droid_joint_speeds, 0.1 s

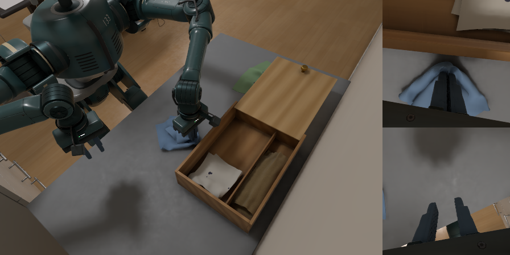R joints 121 64 -106 123 -72 93 74, 359 -256 142, -1 1 -100, -28 -96 -1, 28. L joints 100 8 -107 74 -76 78 57, 507 0 38, 0 1 -100, -11 -99 -1, 2. Torso joints 257. Base. Camera 833 -355 739, -40 43 -80, 79 62 -6

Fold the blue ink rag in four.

[0.00, 0.00, 0.00, 0.00, 0.00, 0.00, 0.00, 0.75, 0.02, 0.00, 0.01, 0.00, 0.02, 0.02, 0.00, 0.74, 0.000, 0.000, 0.000, 0.00]
